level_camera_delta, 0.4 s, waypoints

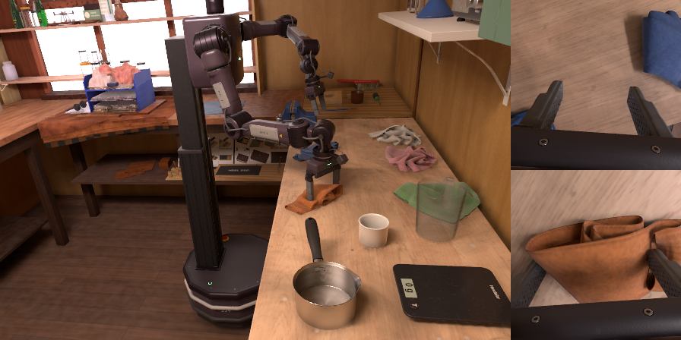R 184 607 1123, 0 100 0, -80 0 -60, 110. L 260 492 1677, 22 96 -14, -53 0 -85, 68. Base. Camera 1514, -3 42 91, 100 7 0

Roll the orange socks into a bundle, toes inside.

R498504499 L500500500 B500500500
